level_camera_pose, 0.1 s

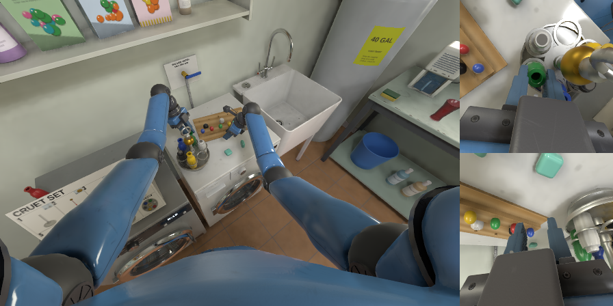R -13 692 592, -47 87 17, -35 0 -94, 33. L -198 646 558, 37 91 -16, -40 0 -92, 26. Base. Camera 813, 0 83 56, 100 0 0
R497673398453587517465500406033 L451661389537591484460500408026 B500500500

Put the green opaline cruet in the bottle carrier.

L451665390537591484460500408036
